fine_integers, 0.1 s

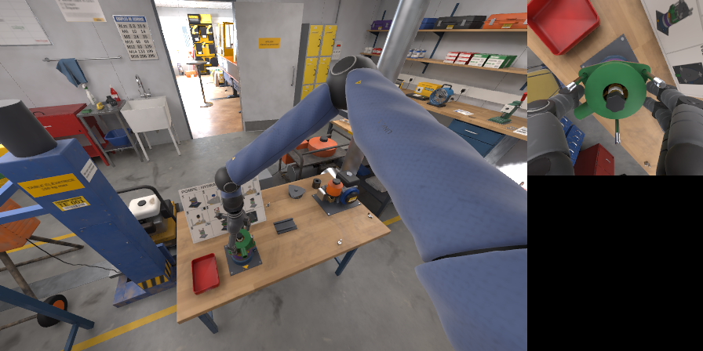R 578 115 156, 0 -1 -100, 97 -26 0, 102, tips 0 -64 177, 15 61 178, -15 60 178. Base. Camera 144 -1 884, 77 1 -64, 2 -100 0
57780,11518,15641,24862,19040,-113,10187,0,-6357,17680,1517,6123,17826,-1517,6038,17827,0,0,0

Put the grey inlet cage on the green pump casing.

57787,11512,15646,24862,19040,-127,11274,0,-6768,17672,1517,6705,17819,-1517,6695,17819,-2,2,1
